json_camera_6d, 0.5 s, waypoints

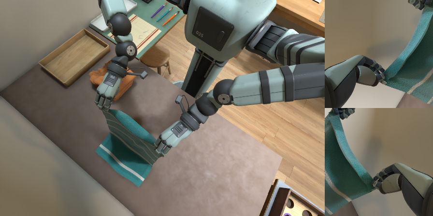R -192 -5 550, -37 71 60, -20 57 -80, 0, tips 15 37 102, 17 50 105, 3 48 105, -11 43 102. L -6 129 511, -39 69 61, 64 -27 72, 0, tips 14 -36 102, 18 -50 106, 3 -48 105, -10 -44 102. Base. Camera 1616, 7 -37 -93
{"right": {"position": [-0.192, -0.005, 0.550], "rotation": [0.906, 0.417, 0.072, -0.200, 0.572, -0.795], "gripper": 0.000, "thumb": [0.015, 0.037, 0.102], "index": [0.017, 0.050, 0.105], "middle": [0.003, 0.048, 0.105], "ring": [-0.011, 0.043, 0.102]}, "left": {"position": [-0.006, 0.129, 0.511], "rotation": [-0.663, -0.668, 0.338, 0.639, -0.271, 0.720], "gripper": 0.000, "thumb": [0.014, -0.036, 0.102], "index": [0.018, -0.050, 0.106], "middle": [0.003, -0.048, 0.105], "ring": [-0.010, -0.044, 0.102]}, "base": [0.000, 0.000, 0.000]}

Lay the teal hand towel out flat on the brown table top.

{"right": {"position": [-0.111, -0.066, 0.721], "rotation": [0.938, 0.346, -0.034, -0.320, 0.823, -0.468], "gripper": 0.001, "thumb": [0.015, 0.049, 0.096], "index": [0.017, 0.038, 0.101], "middle": [0.004, 0.044, 0.103], "ring": [-0.011, 0.044, 0.102]}, "left": {"position": [0.077, 0.069, 0.680], "rotation": [-0.642, -0.721, 0.262, 0.754, -0.530, 0.387], "gripper": 0.000, "thumb": [0.014, -0.048, 0.097], "index": [0.017, -0.038, 0.101], "middle": [0.003, -0.044, 0.103], "ring": [-0.010, -0.044, 0.102]}, "base": [0.000, 0.000, 0.000]}
